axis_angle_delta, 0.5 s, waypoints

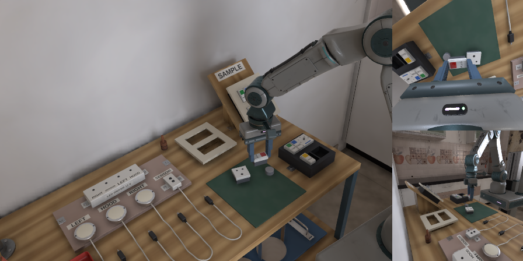R 480 151 106, 0 0 -100, 25 97 0, 44. Base. Camera -208 698 886, 71 -35 -61, -51 -86 -9

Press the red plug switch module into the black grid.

position: -2.2 -7.8 0.1; rotation: 0.00 0.00 1.00 57.2; gripper: 3.3
base: 0.0 0.0 0.0
